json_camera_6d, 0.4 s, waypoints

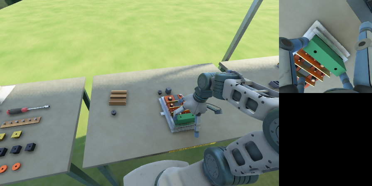R 256 123 676, -5 64 77, -98 10 -16, 113, tips 0 -65 157, 109 0 150, 0 67 158, -98 0 155. Base. Camera 651, 0 -70 -71
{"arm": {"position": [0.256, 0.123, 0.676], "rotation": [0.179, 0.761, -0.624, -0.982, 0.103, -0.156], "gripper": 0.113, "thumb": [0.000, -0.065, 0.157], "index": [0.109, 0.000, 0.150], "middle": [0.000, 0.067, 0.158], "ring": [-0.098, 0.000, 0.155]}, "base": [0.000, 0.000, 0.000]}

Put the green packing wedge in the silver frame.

{"arm": {"position": [0.257, 0.131, 0.684], "rotation": [0.179, 0.759, -0.625, -0.983, 0.109, -0.150], "gripper": 0.098, "thumb": [0.000, -0.049, 0.157], "index": [0.109, 0.000, 0.150], "middle": [0.000, 0.040, 0.155], "ring": [-0.098, 0.000, 0.155]}, "base": [0.000, 0.000, 0.000]}
